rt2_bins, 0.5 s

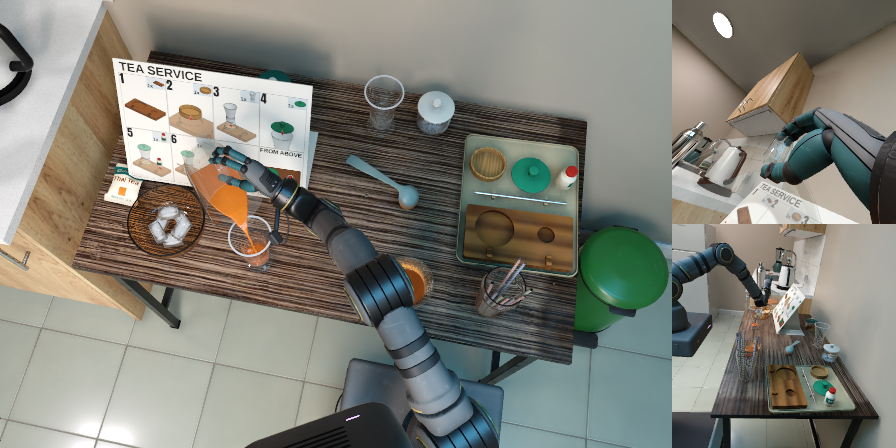R 454 492 295, 15 96 -23, 23 19 95, 39, tips 14 12 105, 19 63 105, 4 65 105. Base. Camera -26 163 1363, 36 8 -93, 19 -98 -1

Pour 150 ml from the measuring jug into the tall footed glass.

0 123 125 131 134 120 128 178 127 128 128 128 128 128 128 128 128 128 128 128
